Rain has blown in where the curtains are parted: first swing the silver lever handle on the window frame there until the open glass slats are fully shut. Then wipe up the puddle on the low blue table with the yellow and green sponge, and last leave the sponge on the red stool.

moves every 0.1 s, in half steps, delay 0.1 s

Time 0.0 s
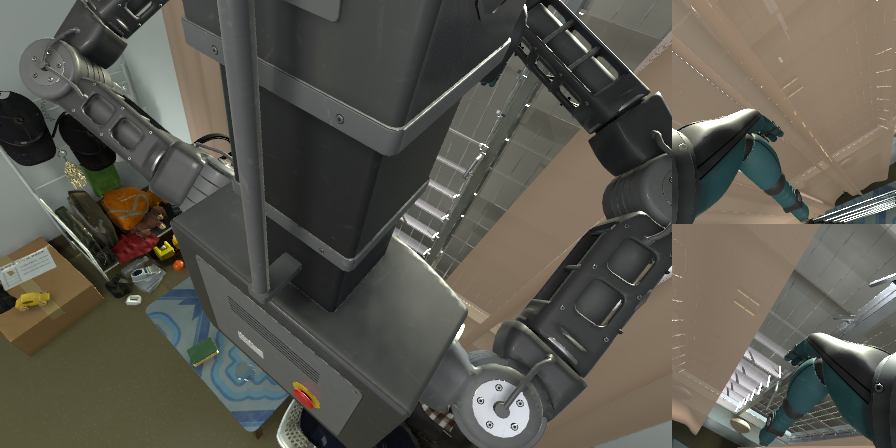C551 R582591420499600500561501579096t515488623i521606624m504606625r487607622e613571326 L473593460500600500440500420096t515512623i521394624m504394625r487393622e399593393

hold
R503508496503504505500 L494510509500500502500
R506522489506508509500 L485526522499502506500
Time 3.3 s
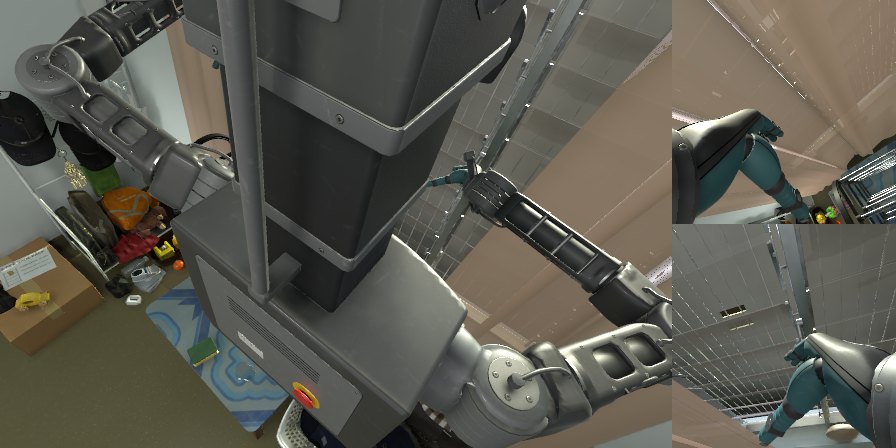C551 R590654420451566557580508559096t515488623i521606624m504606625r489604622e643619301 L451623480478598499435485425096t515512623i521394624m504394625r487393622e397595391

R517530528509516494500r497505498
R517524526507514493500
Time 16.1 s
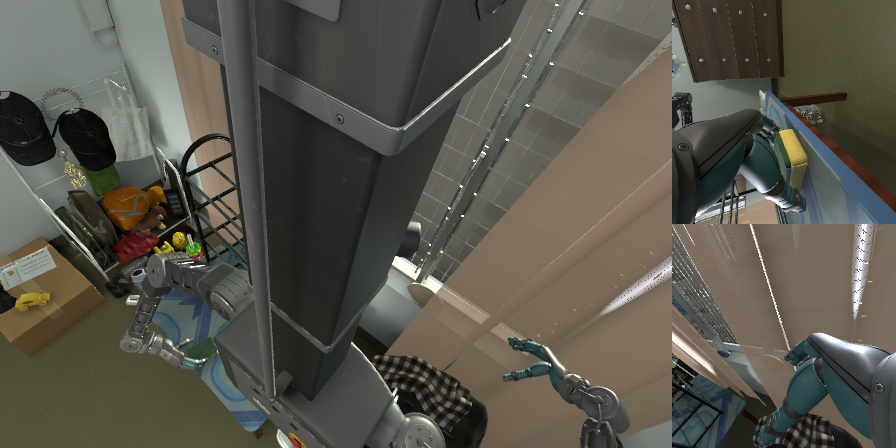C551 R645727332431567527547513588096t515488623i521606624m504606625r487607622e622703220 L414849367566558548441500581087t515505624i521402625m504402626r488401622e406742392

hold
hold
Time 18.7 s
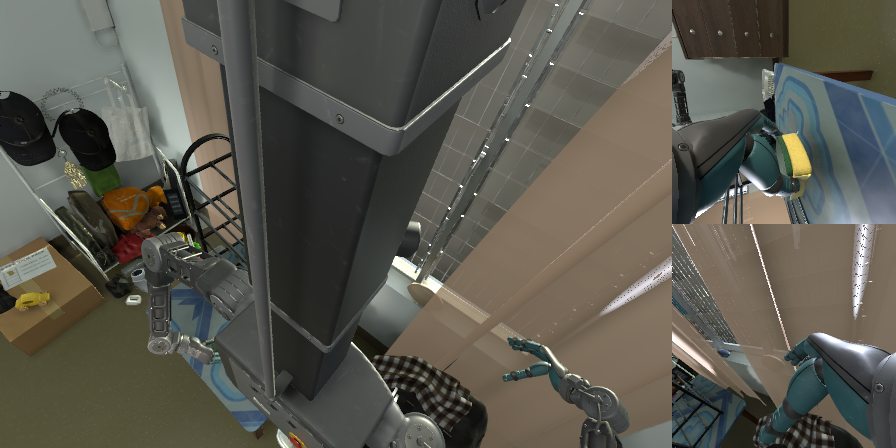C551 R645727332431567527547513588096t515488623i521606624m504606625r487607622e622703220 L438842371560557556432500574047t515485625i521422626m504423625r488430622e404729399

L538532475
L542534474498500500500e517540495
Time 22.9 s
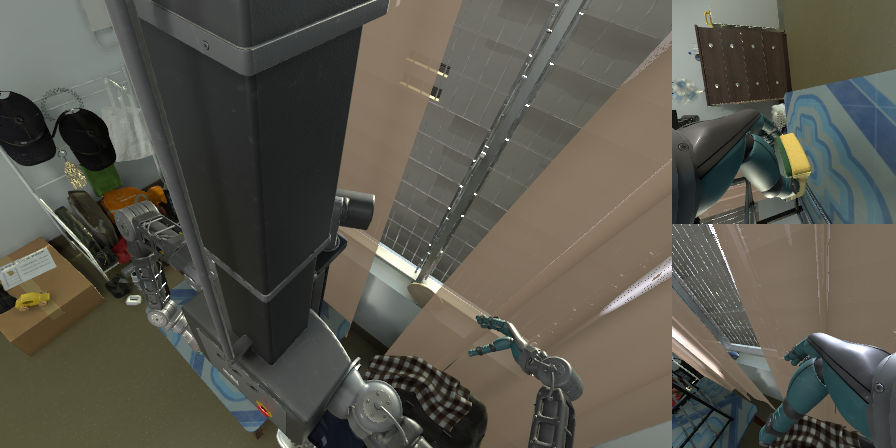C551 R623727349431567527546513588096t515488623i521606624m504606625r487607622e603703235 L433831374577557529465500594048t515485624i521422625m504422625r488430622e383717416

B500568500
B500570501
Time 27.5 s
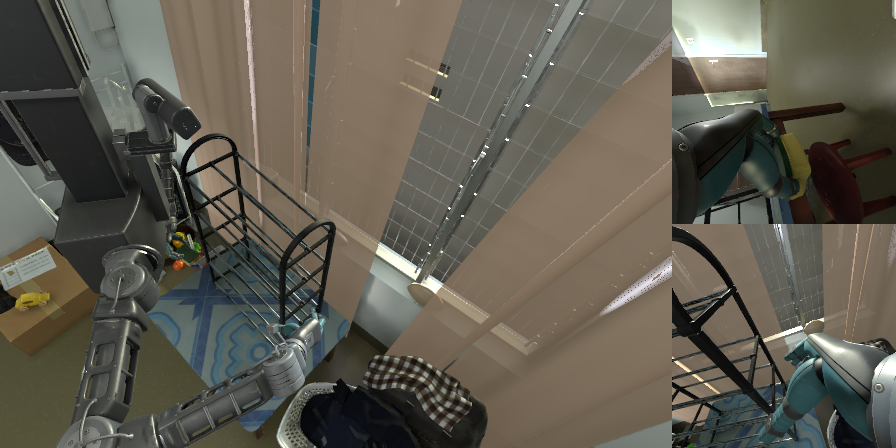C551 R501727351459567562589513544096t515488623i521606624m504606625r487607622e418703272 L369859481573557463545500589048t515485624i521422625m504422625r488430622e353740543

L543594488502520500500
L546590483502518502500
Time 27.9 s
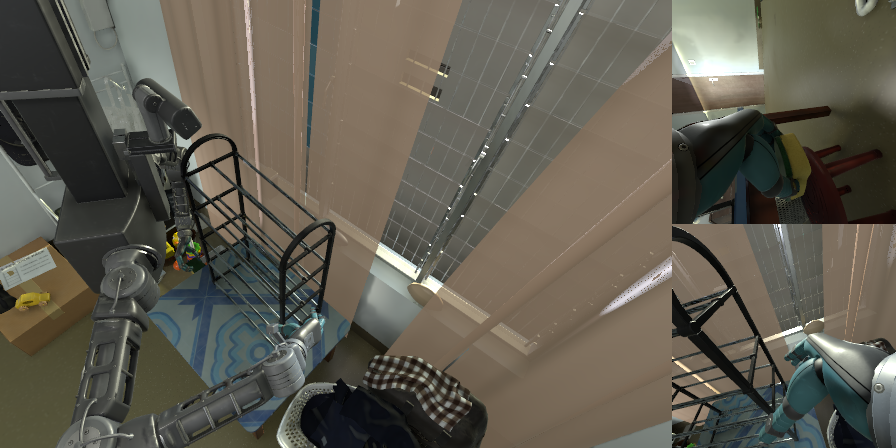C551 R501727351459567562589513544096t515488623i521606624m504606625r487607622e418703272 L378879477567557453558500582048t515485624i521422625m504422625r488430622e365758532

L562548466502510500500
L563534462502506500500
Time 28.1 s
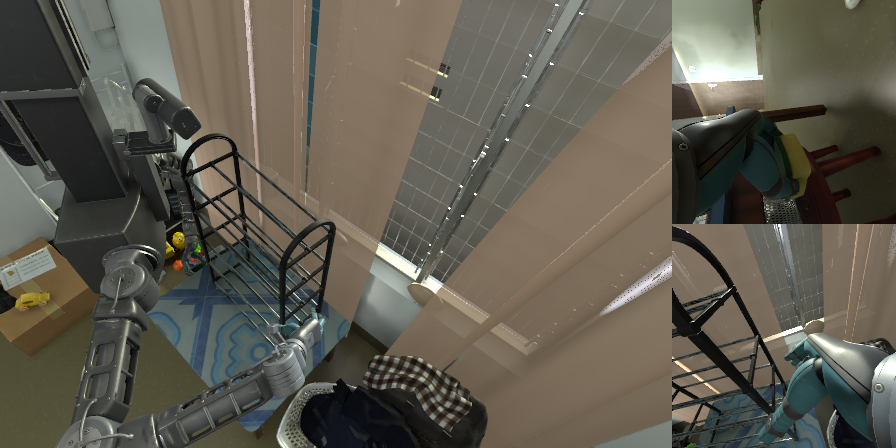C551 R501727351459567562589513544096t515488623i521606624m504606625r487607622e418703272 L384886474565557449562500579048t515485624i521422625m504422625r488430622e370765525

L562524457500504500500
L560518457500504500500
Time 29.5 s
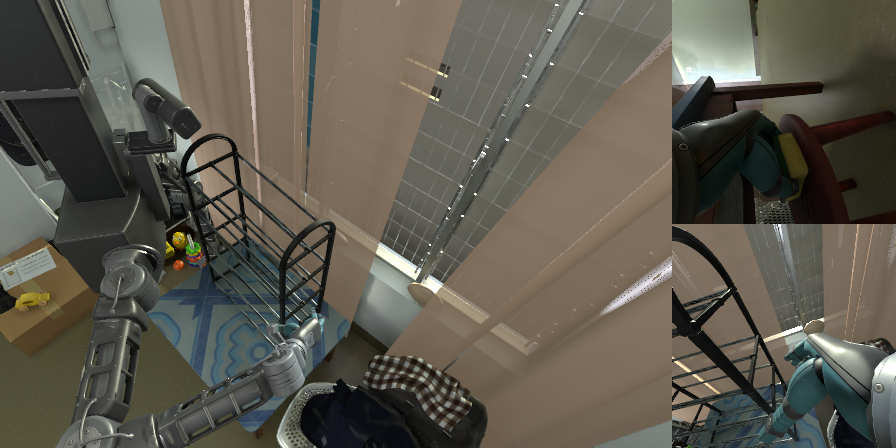C551 R501727351459567562589513544096t515488623i521606624m504606625r487607622e418703272 L406895457562557447565500576049t514485624i521422625m504422625r488429622e383776504

Lt501516500i500483500m500483500r500481502
Lt501517500i500482500m500483500r500478500
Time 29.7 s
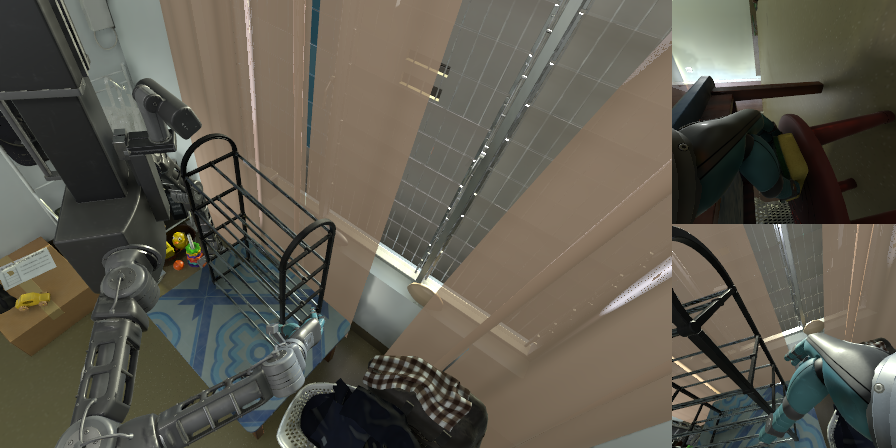C551 R501727351459567562589513544096t515488623i521606624m504606625r487607622e418703272 L406895457562557447565500576058t514490625i521417626m504417626r488422623e383776504

Lt501514499m500487499r500484498
Lt500506499m500495499
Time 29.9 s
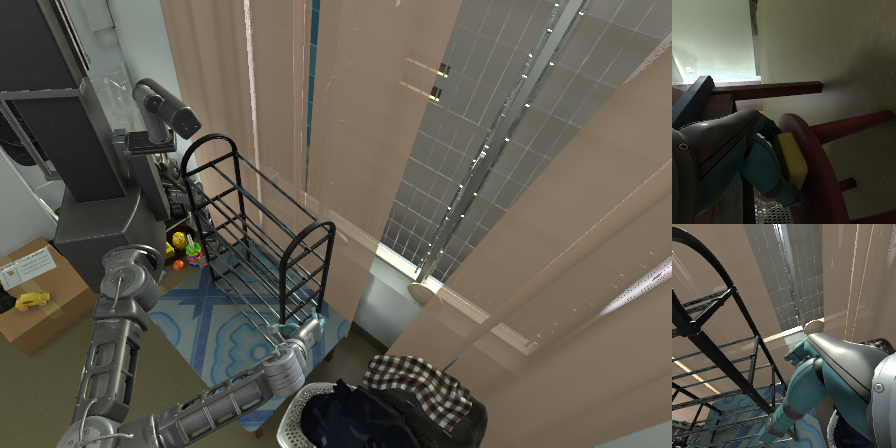C551 R501727351459567562589513544096t515488623i521606624m504606625r487607622e418703272 L406895457562557447565500576083t515502625i521404626m504405626r488408623e383776504

Lt500501500r500496499
hold
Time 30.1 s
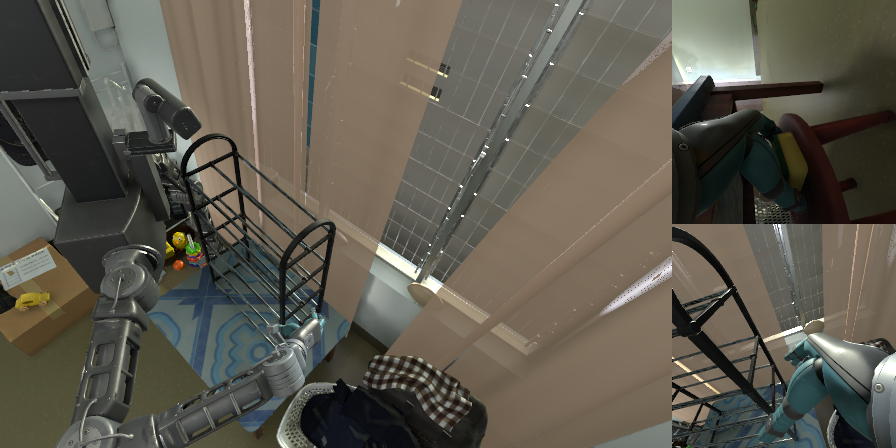C551 R501727351459567562589513544096t515488623i521606624m504606625r487607622e418703272 L406895457562557447565500576089t515505624i521401626m504402625r488402621e383776504

hold
hold
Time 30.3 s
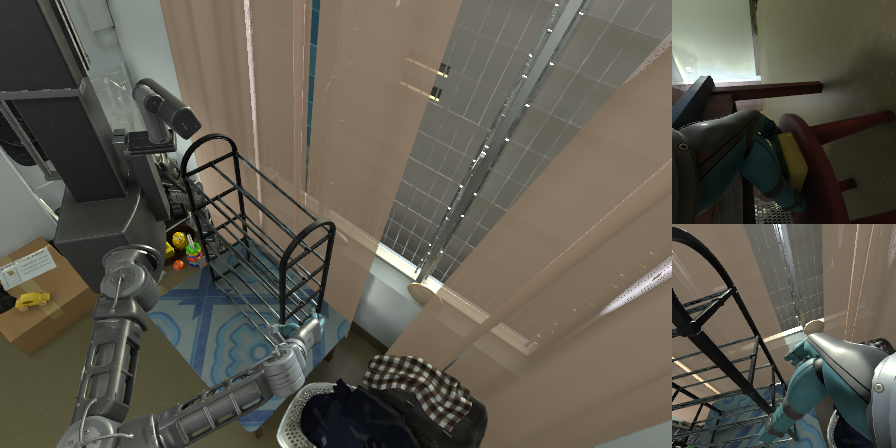C551 R501727351459567562589513544096t515488623i521606624m504606625r487607622e418703272 L406895457562557447565500576088t515505624i521401626m504402625r488401621e383776504

hold
hold
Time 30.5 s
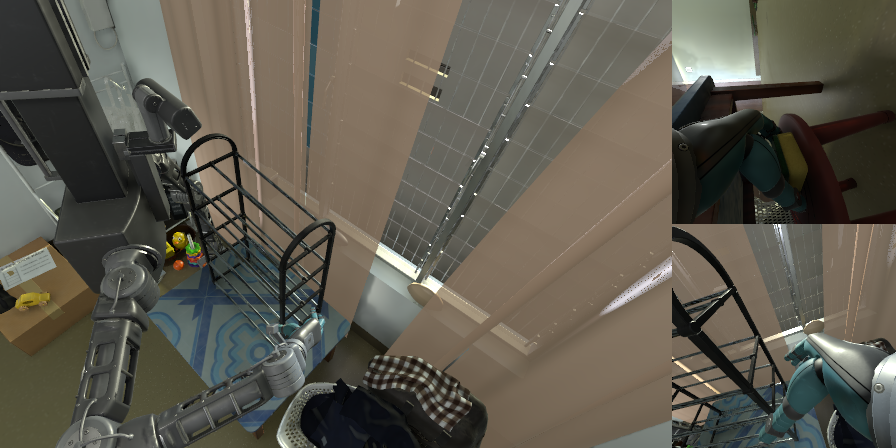C551 R501727351459567562589513544096t515488623i521606624m504606625r487607622e418703272 L406895457562557447565500576088t515505624i521401626m504402625r488401621e383776504

hold
hold
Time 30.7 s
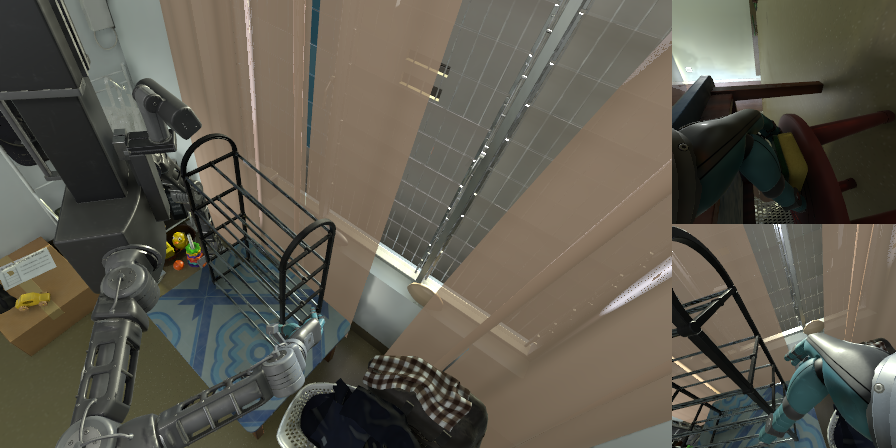C551 R501727351459567562589513544096t515488623i521606624m504606625r487607622e418703272 L406895457562557447565500576088t515505624i521401626m504402625r488401621e383776504

L490498508
L473492523
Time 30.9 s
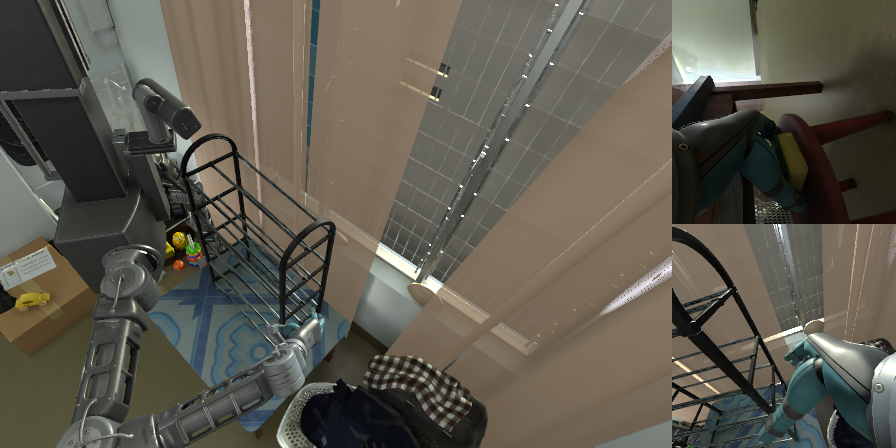C551 R501727351459567562589513544096t515488623i521606624m504606625r487607622e418703272 L406895457562557447565500576088t515505624i521401626m504402625r488401621e383776504

L451486539500498500500
L436482552e474476550
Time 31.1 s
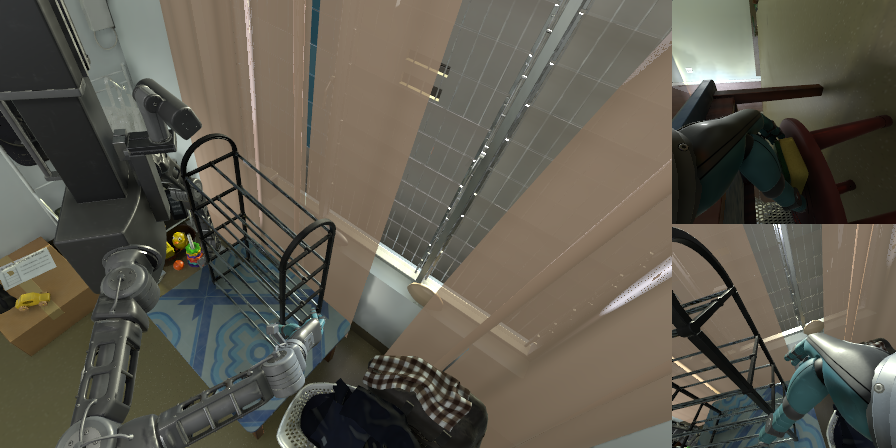C551 R501727350459567562589513544096t515488623i521606624m504606625r487607622e418703272 L401894461563557447564500577088t515505624i521401626m504402625r488401621e380774509

L427472557500496500500e471468561
L428460555500492500500e461456572
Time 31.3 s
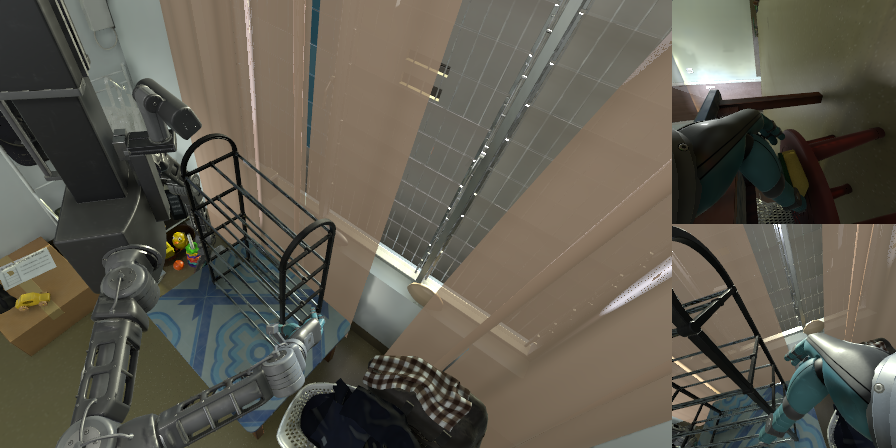C551 R501727351459567562589513544096t515488623i521606624m504606625r487607622e418703272 L393891467563557448563500577088t515505624i521401626m504402625r488401621e377771515

L428448551500488500500e450448574
L430440545500486500500
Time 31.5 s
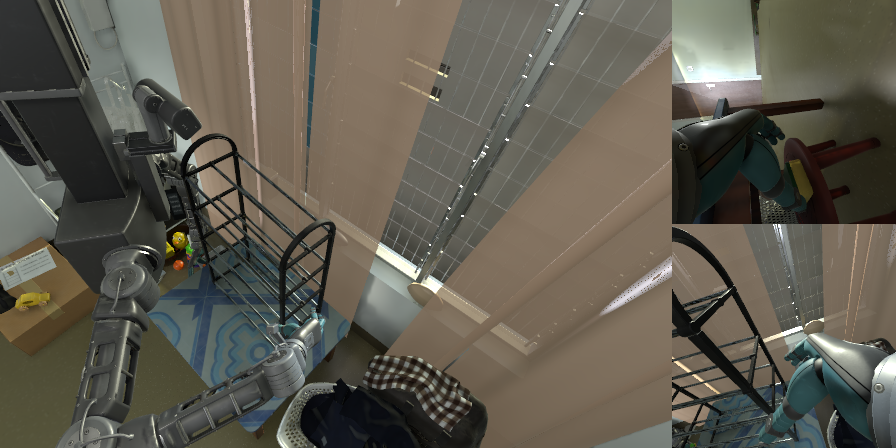C551 R501727351459567562589513544096t515488623i521606624m504606625r487607622e418703272 L388887472565557450561500579088t515505624i521401626m504402625r488401621e374769520

L439444537500486500500
L458458526500490500500
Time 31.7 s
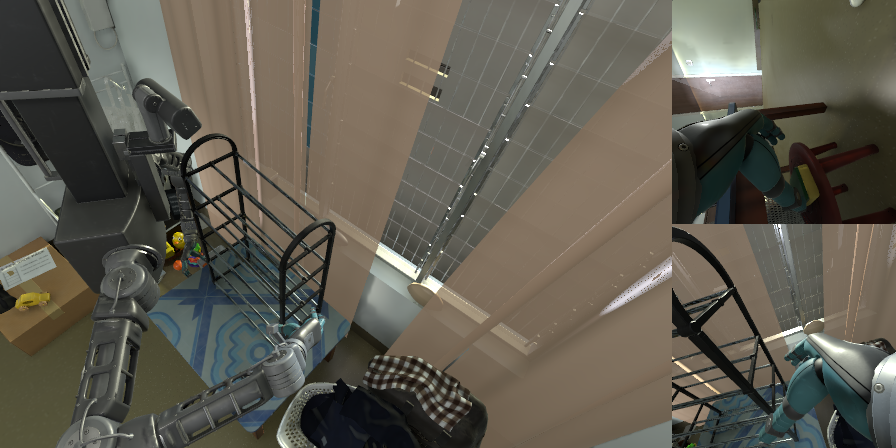C551 R501727351459567562589513544096t515488623i521606624m504606625r487607622e418703272 L381881477567558454557500582088t515505624i521401626m504402625r488401621e369762527

L478476516498494500500
L493490505
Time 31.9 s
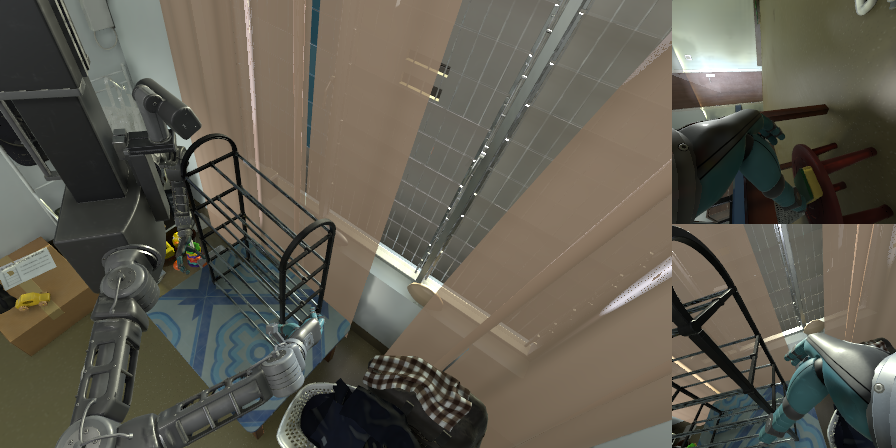C551 R501727351459567562589513544096t515488623i521606624m504606625r487607622e418703272 L377877480569558457554499584088t515505624i521401626m504402625r488401621e364757532

hold
hold
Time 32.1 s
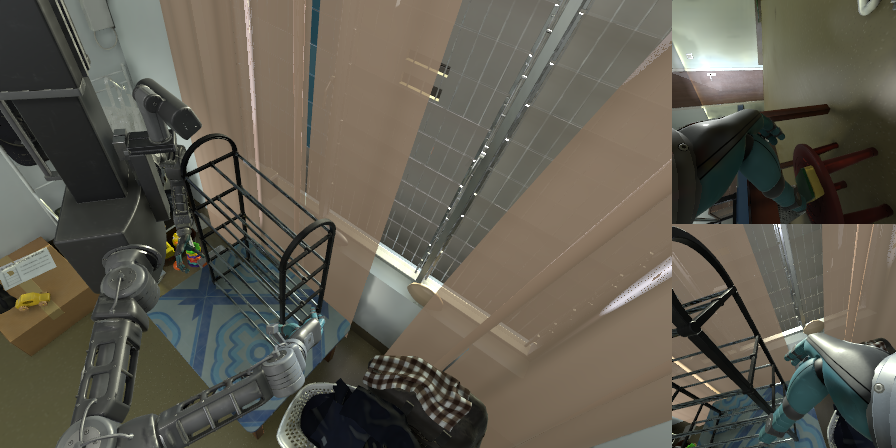C551 R501727351459567562589513544096t515488623i521606624m504606625r487607622e418703272 L377876480569558457553500585088t515505624i521401626m504402625r488401621e363756533

hold
hold
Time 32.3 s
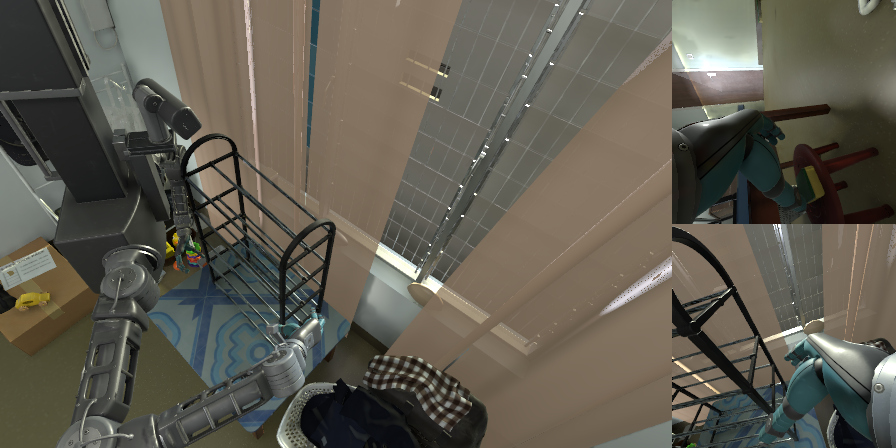C551 R501727351459567562589513544096t515488623i521606624m504606625r487607622e418703272 L377876480569558456553500585088t515505624i521401626m504402625r488401621e364757533

hold
hold
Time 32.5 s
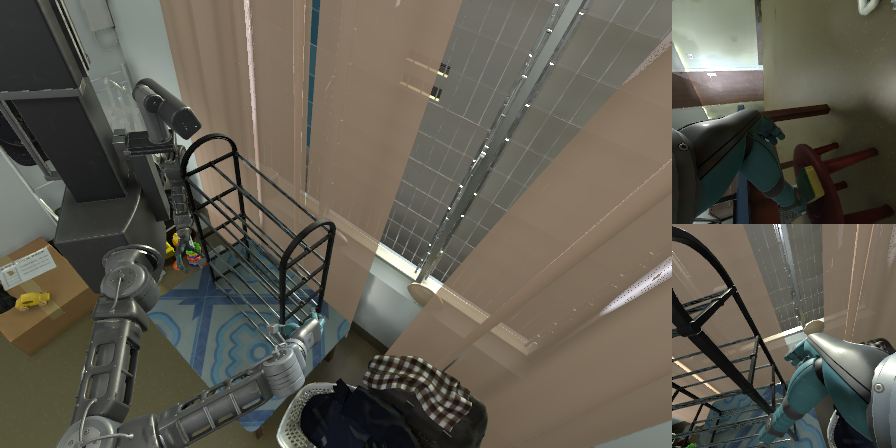C551 R501727351459567562589513544096t515488623i521606624m504606625r487607622e418703272 L377876480569557456553500585088t515505624i521401626m504402625r488401621e364757533

hold
hold
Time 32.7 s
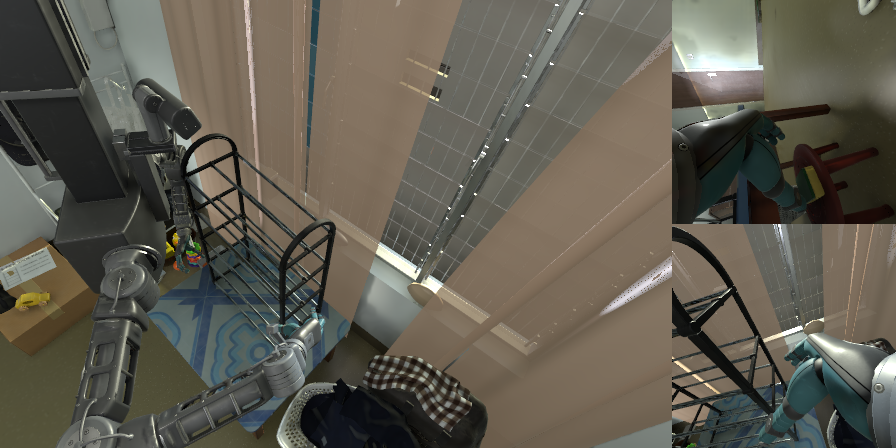C551 R501727351459567562589513544096t515488623i521606624m504606625r487607622e418703272 L377876480569557456553500585088t515505624i521401626m504402625r488401621e364757533

hold
hold
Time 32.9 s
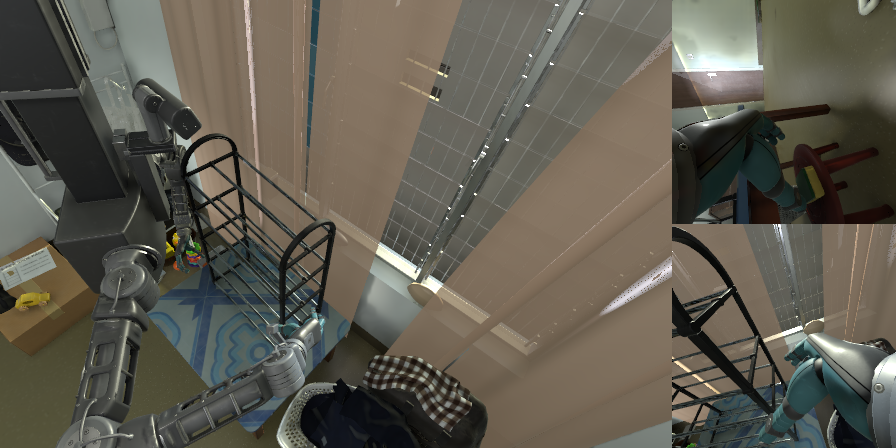C551 R501727351459567562589513544096t515488623i521606624m504606625r487607622e418703272 L377876480569558456553500585088t515505624i521401626m504402625r488401621e364757533

hold
hold
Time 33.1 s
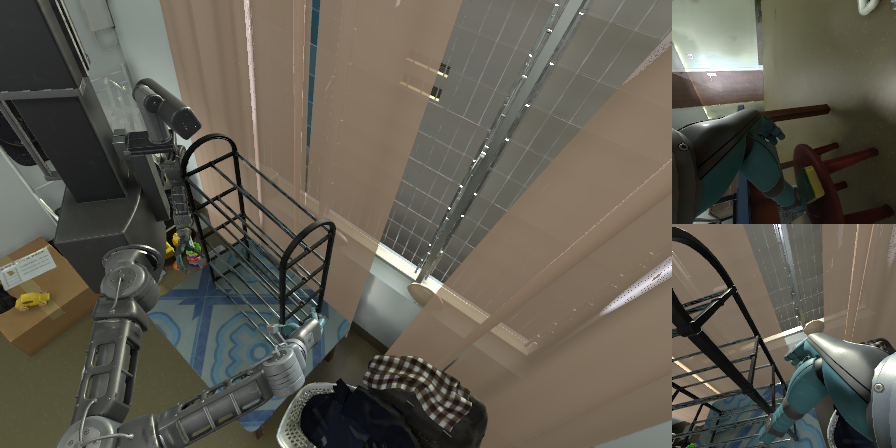C551 R501727351459567562589513544096t515488623i521606624m504606625r487607622e418703272 L377876480569557456553500585088t515505624i521401626m504402625r488401621e364757533

hold
hold
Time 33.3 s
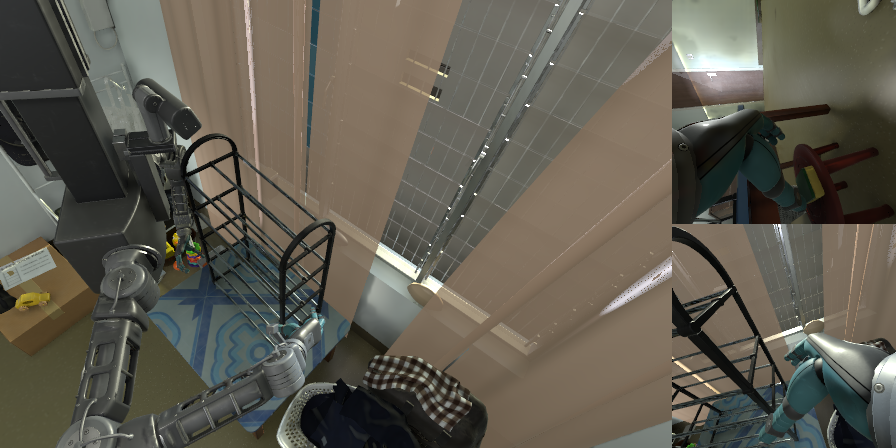C551 R501727351459567562589513544096t515488623i521606624m504606625r487607622e418703272 L377876480569557456553500585088t515505624i521401626m504402625r488401621e364757533

hold
hold
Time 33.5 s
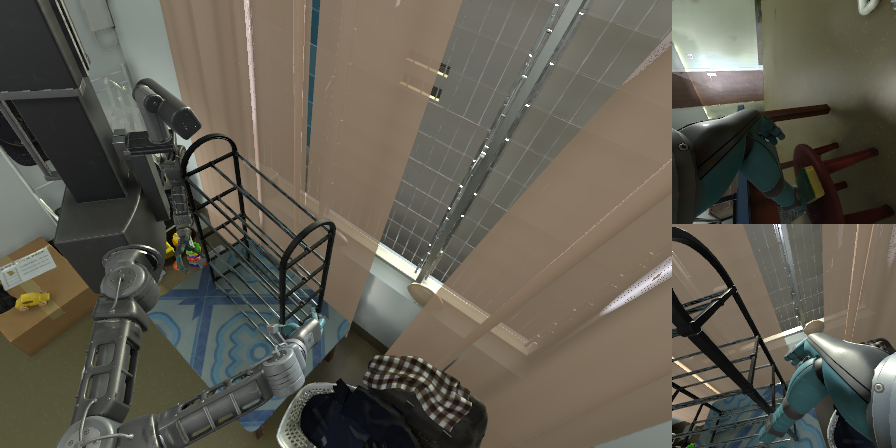C551 R501727351459567562589513544096t515488623i521606624m504606625r487607622e418703272 L377876480569557456553500585088t515505624i521401626m504402625r488401621e364757533

done
